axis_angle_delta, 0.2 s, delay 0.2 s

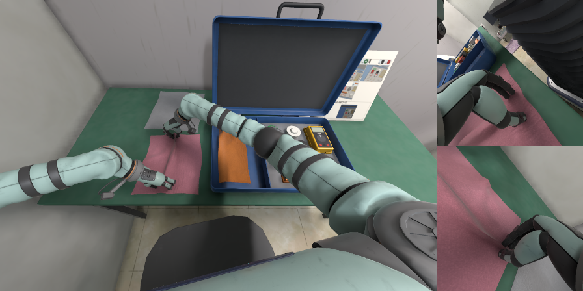R 557 83 792, 1 0 -100, 21 98 0, 7, tips 13 30 104, 18 47 105, 3 53 104. L 338 137 792, 0 0 -100, 21 98 0, 37, tips 13 -15 104, 17 -64 105, 3 -65 105. Base. Head -12 49. Camera 148 -14 1325, 52 -13 -84, -20 -98 3

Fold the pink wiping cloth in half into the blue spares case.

right position: -0.1 0.0 -0.4; rotation: -0.52 0.70 0.49 0.2; gripper: 1.1; thumb: 0.0 -0.3 0.1; index: 0.0 0.2 0.1; middle: 0.0 0.1 0.0
left position: 0.1 0.5 -0.4; rotation: 0.73 0.68 0.05 0.2; gripper: 5.2; thumb: 0.0 0.5 0.0; index: 0.0 -0.6 0.0; middle: 0.0 -0.5 0.1
base: 0.0 0.0 0.0
